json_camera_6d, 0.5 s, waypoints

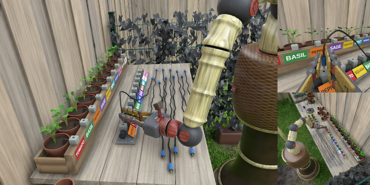R -55 89 882, -79 -17 59, 60 -42 68, 12. Base. Camera 579, -7 -89 -45
{"arm": {"position": [-0.055, 0.089, 0.882], "rotation": [-0.135, -0.890, -0.435, 0.595, -0.424, 0.683], "gripper": 0.012}, "base": [0.000, 0.000, 0.000]}

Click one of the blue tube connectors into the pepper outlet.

{"arm": {"position": [-0.056, 0.093, 0.886], "rotation": [-0.145, -0.894, -0.424, 0.592, -0.422, 0.687], "gripper": 0.000}, "base": [0.000, 0.000, 0.000]}
